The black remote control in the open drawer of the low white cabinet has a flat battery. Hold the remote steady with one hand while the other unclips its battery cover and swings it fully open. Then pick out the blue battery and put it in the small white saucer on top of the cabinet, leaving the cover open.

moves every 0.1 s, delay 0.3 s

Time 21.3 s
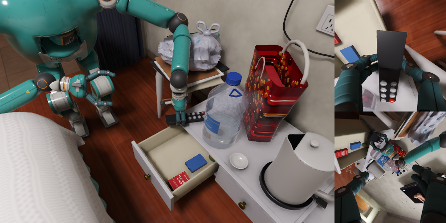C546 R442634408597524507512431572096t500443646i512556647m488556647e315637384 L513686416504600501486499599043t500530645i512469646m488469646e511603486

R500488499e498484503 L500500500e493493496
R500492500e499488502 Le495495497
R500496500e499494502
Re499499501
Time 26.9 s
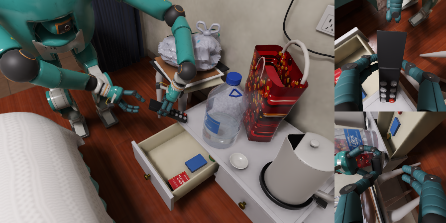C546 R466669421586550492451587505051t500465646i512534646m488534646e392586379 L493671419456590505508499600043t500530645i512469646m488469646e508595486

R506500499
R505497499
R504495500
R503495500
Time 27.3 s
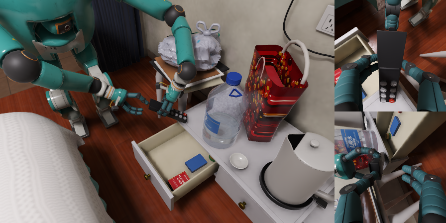C546 R470671420586550492451587506051t500465646i512534646m488534646e392587381 L493671419456590505508499600043t500530645i512469646m488469646e508595486

R503495500
R503495499t500497500
R504495499
R505495499500500499500t500495500
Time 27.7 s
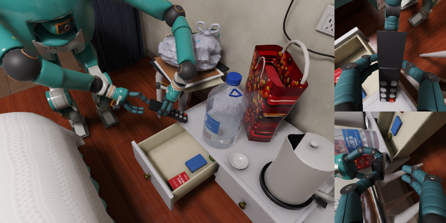C546 R471669420586550492450587506049t500467645i512534646m488534646e393586381 L493671419456590505508499600043t500530645i512469646m488469646e508595486

R505494500t500493501
Rt500492501
Rt500490501
Rt500489501
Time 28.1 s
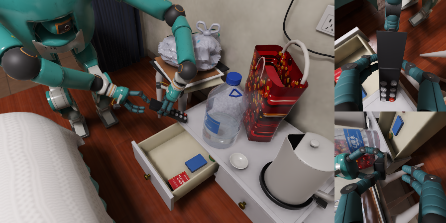C546 R472667420586550492451587506046t500470644i512534646m488534646e393585380 L494671419456590504508499600043t500530645i512469646m488469646e508595486

Rt500488502
R503498499t500488502
R504497499500500498500t500487502
R506495499500500496500
R508494499500500495500t500487501
R508494499499500494500t500486502
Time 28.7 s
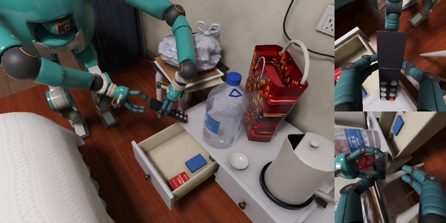C546 R473667420587549492451587506048t500468645i512534646m488534646e393585380 L494670419456590504508499600043t500530645i512470646m488469646e508595486

R506496499499500495500t500494501
R503497500500501496500t500505499
R502498499500501497500t500508499
R501500500500500499500t500507499
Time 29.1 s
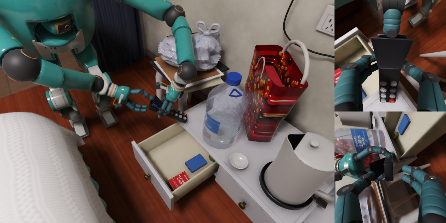C546 R475665420590543492457590505060t500456646i512534646m488534646e393586380 L493671419456590505508499600043t500530645i512470646m488469646e508595486

hold
hold
hold
R501503500500500504500
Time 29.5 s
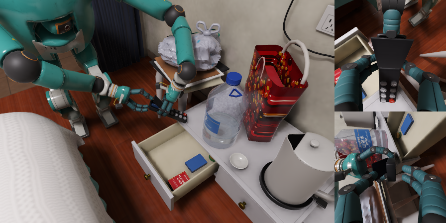C546 R476664419591540491460592506053t500464645i512534646m488534646e392588381 L493671419456590505508499600043t500530645i512470646m488469646e508595486

R503505500501500509500
R510505499501500513500
R516502498501499514500
R518503498501499511500
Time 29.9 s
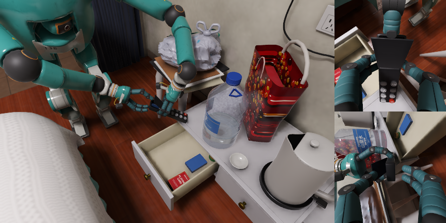C546 R476665419590544492457590506053t500463645i512534646m488534646e393587381 L493671419456590505508499600043t500530645i512470646m488469646e508595486

R518505499501500508500
R518507499501500505500
R518508498500500503500
R516508499500500503500
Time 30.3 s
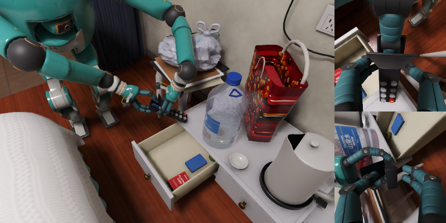C546 R483667419581559493442581507052t500465645i512534646m488534646e398580384 L493671419456590505508499600043t500530645i512470646m488469646e508595486

R513506499500500503500
R508503499
R502501500
R495500499
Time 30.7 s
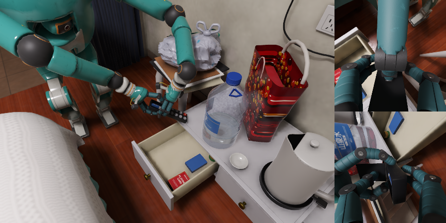C546 R490670418577563493437578508052t500465645i512534646m488534646e402580390 L493671419456590505508499600043t500530645i512470646m488469646e508595486

R489499497500500501500e499492494
R484497496500500502500
R481496496500500502500
R484497497501500502500
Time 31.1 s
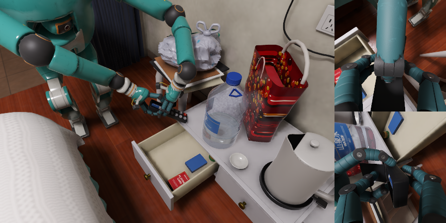C546 R490671418577564494437577508051t500465645i512534646m488534646e402580391 L493671419456590505508499600043t500530645i512470646m488469646e508595486

R489498498
R494499499500500501500
hold
hold
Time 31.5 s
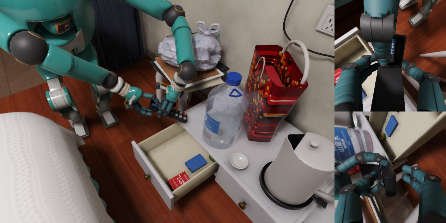C546 R483669416575566494435575508051t500465645i512534646m488534646e401576386 L493671419456590505508499600043t500530645i512470646m488469646e508595486

hold
R502501499500500502500t500504500i500496500m500496500
R502501498501500503500t500512500i500488500m500488500
R501502499501500503500
R500504499500500502500t500508498i500494499m500494499
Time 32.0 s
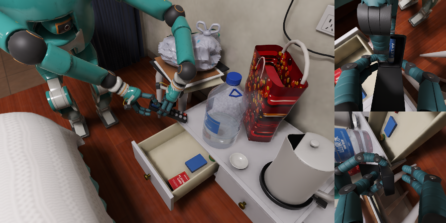C546 R482669416575566494434575508051t500465645i512534646m488534646e401575386 L493671419456590505508499600043t500530645i512470646m488469646e508595486

R499504500t500499500i500498500m500498500
R497504499500500501500t500508498i500494499m500494499
R497504499t500519494i500486496m500486496
R498505500t500530487i500478492m500478492 Lt500468488i500528490
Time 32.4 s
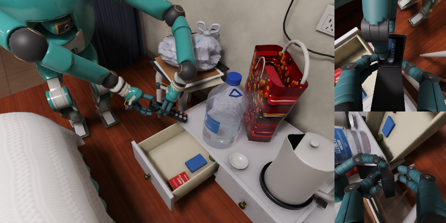C546 R482670416572569495431572508030t500476645i512523646m488523646e402574387 L493671419456590505508499600043t500530645i512469646m488469646e508595486

R498505500500500501500t500496502i500504502m500504502
R496505501t500488504
R496504504t500485505i500514505m500514505
R499502507t500491503i500506501m500506501
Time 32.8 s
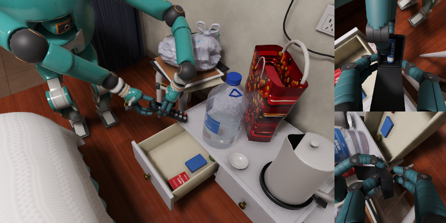C546 R482672416572570494431572508006t500487642i512511642m488511642e402575387 L493672419456590505508498600043t500530645i512469647m488469646e508595486

R501501510i500502500m500502500
R501500512
R501500512t500499501
R501500512
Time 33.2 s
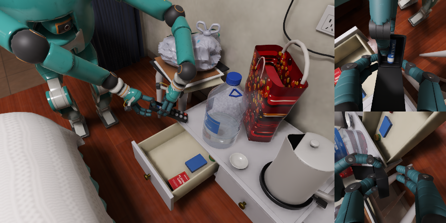C546 R481673417571570494430571508029t500475646i512522647m488522647e402575388 L493672420457590505508498600043t500530645i512470646m488470646e508595486

R501500510t500501500
Li500525491m500526491
Rt500502499
Rt500502499
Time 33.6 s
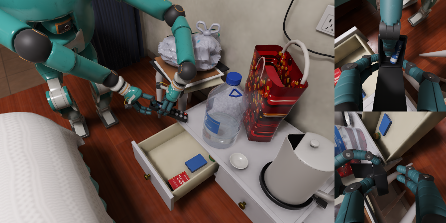C546 R481673420571570494430571509031t500473647i512522647m488522647e403576389 L493671420457590505509498600043t500531645i512471646m488471646e508595487

R500500506501499500500t500503499
R501500507507502500500t500503499
R501499508512505499500t500503499
R501498508514506499500t500503499
R501498508515507499500
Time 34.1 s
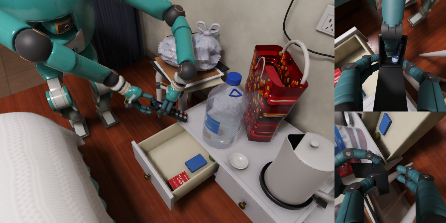C546 R481673420571570494431571511029t500475646i512522647m488522647e403576390 L493671420456590506509498600043t500532645i512471646m488471646e508595487

R501498508515507499500
R501498508515508499500t500502500
R502497508515508499500
R502496508514509498500 Lt500465486i500525492m500525492
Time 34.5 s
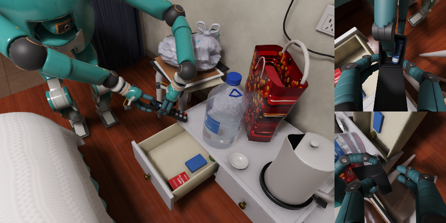C546 R482672421572570500434568533028t500477645i512522647m488522647e399580385 L493671420456590506509498600043t500532645i512471646m488471646e508595487

R502496507513510499500
R502497507512510500500t500502499
R502497506508506499500
Rt500503499
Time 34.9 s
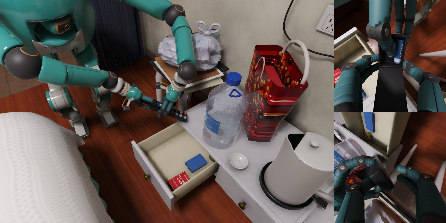C546 R482671423573568504442560555028t500477646i512522647m488522647e394586382 L493671420456590505509498600043t500532645i512471646m488471646e508595486

hold
hold
R501498506506505500500t500504499
R502497508511510501500
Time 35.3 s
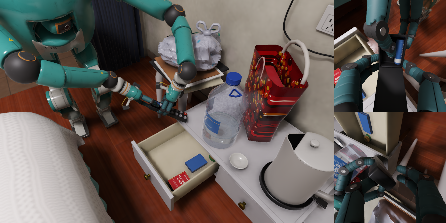C546 R483671423574567504447555565028t500476646i512522647m488522647e392589381 L493671420456590505509498600043t500532645i512471646m488471646e508595486

R503496508513512501500t500504499
R503494508513512501500
R504494507513512501500
R504493506513512500500t500505499
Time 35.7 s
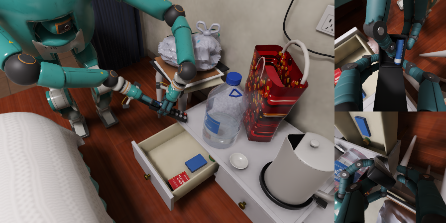C546 R483670424574567503454547575028t500476646i512522647m488522647e391591382 L493671420456590505509498600043t500532645i512471646m488471646e508595486

R504493506513512501500
R504493505512511501500e500503502
R503495505507506500500
R502497504t500505499
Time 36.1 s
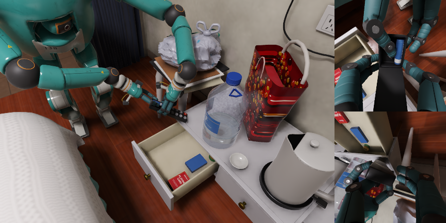C546 R484668425573568501470531590028t500477646i512522647m488522647e389595382 L493671420456590505509498600043t500532645i512471646m488471646e508595486

R501498503501500500500
hold
hold
R500499502
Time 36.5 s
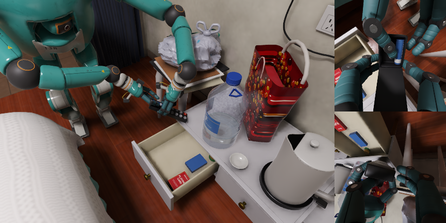C546 R485667425573568501478523595027t500477646i512522647m488522647e389596383 L493671420456590505508498600043t500532645i512471646m488471646e508595486

R500499500
R500499498
R500499498
R500499498
R500500498t500502499
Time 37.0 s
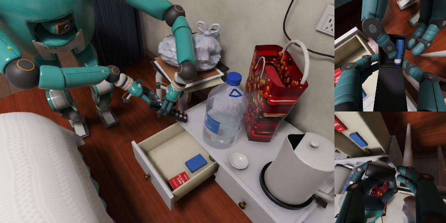C546 R485667425573568501478523595026t500478646i512522647m488522647e389595382 L493671420456590505508499600043t500532645i512471646m488471646e508595486

Rt500501499
Rt500500499
Rt500499500
Rt500499500
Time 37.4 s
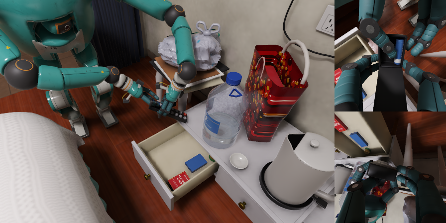C546 R485667424573568501477522595024t500480645i512522647m488522647e388595382 L493671419456590505508499600043t500531645i512471646m488471646e508595486

R500500499499499500500t500498501
R499502496495495499500
R499504493490490498500
R498504494488488498500t500499500
R497503497488487499500
R497503499488487499500
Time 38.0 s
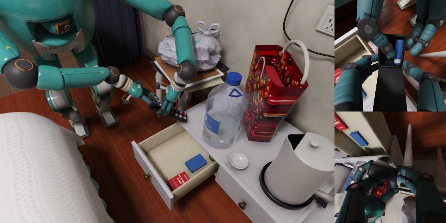C546 R485667423573568502474526593026t500478645i512522647m488522647e388595381 L493671419456590505508499600043t500531645i512471646m488471646e508595486

R498504499488487499500
R498503498488488499500
R498503498488488499500
R498502497488488500500
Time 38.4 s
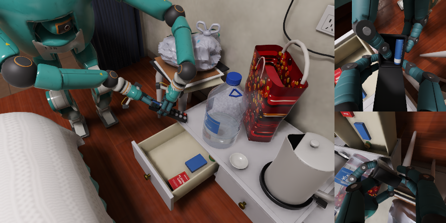C546 R483669421574567503458542580027t500478645i512522647m488522647e390591380 L493671419456590505508499600043t500531645i512471646m488471646e508595486

R498502497487488500500
R498502498487489501500
R498502498487490501500
R499502498487490501500
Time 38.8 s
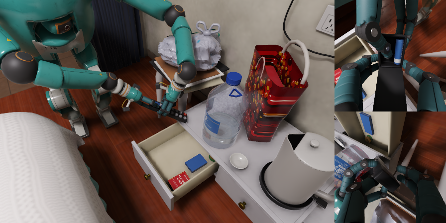C546 R483670420574567505445556562027t500478645i512522647m488522647e392587380 L493671419456590505508499600043t500531645i512471646m488471646e508595486

R499502498486491501500
R499501498486492501500
R499501498486492502500
R500501497485492502500
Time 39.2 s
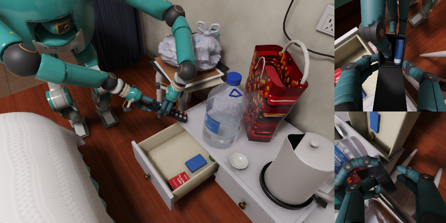C546 R482671419573569503436566540027t500477645i512522647m488522647e396582382 L493671419456590505508499600043t500531645i512471646m488471646e508595486

R500500498486493501500
R500500499492496501500
hold
R500500500500500500500
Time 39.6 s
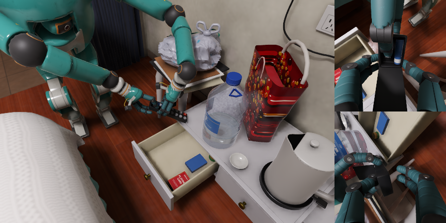C546 R482671418571570497431570516027t500478645i512522647m488522647e401576386 L493671419456590505508499600043t500531645i512471646m488471646e508595486

hold
hold
R499501503
R499501506
R499500508
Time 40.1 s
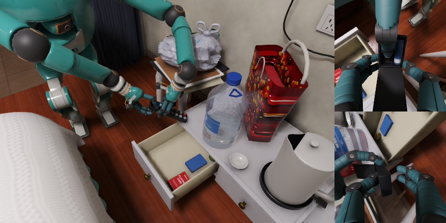C546 R482671418571570494430571509027t500477645i512522647m488522647e402575388 L493671419456590505508499600043t500531645i512471646m488471646e508595486

R500500507
R501500508
R500500508501500500500
R500500509506502500500
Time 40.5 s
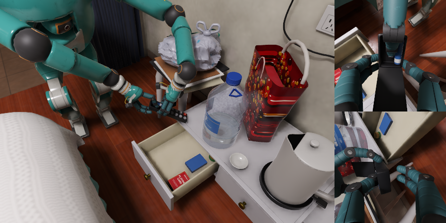C546 R481672420571570494430571509027t500477645i512522647m488522647e403575389 L493671419456590505508498600043t500531645i512471646m488471646e508595486

R500500509513505499500
R501499509516507498500
R501498508516507498500
R501498508515508499500t500499501
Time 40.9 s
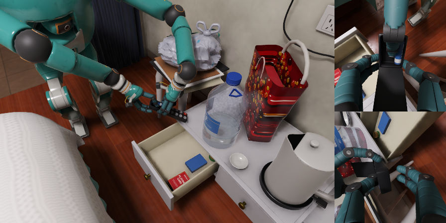C546 R482672421571571495431570516027t500478645i512522647m488522647e403576389 L493671420456590506509498600043t500532645i512471646m488471646e508595487

R501498508514508499500
R500499508509504499500e496506498
hold
R501498506
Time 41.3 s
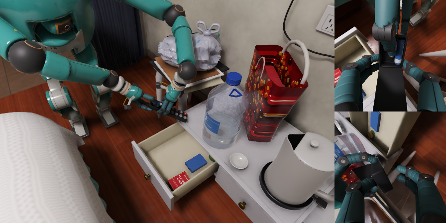C546 R482672423572569501436566540028t500477646i512522647m488522647e398582384 L493671420456590506509498600043t500532645i512471646m488471646e508595487

hold
Rt500501499
R501498506502500500500
R502497506504502499500
R502496506505502499500
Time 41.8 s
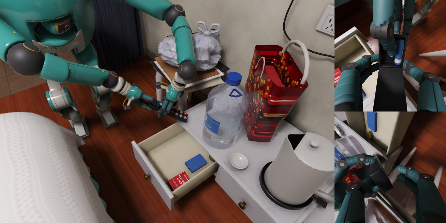C546 R482672423573569503438564546028t500477646i512522647m488522647e396583383 L494671420456590506509498600043t500532645i512471646m488471646e508595487

R502495505505502499500
R502495505505502499500
R502496505505501499500t500501500
hold
